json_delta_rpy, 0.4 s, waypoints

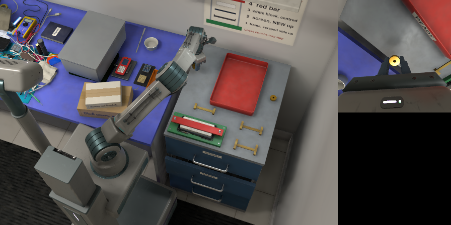R 666 -131 63, 1 0 -100, -59 -80 -1, 28. Base. Camera -461 -603 1689, 44 25 -86, 43 -90 -4

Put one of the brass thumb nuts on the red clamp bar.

{"arm": {"position": {"x": -147.7, "y": -16.1, "z": 22.4}, "rotation": {"roll": 0.1, "pitch": 0.3, "yaw": 4.0}, "grip": 0.00}}
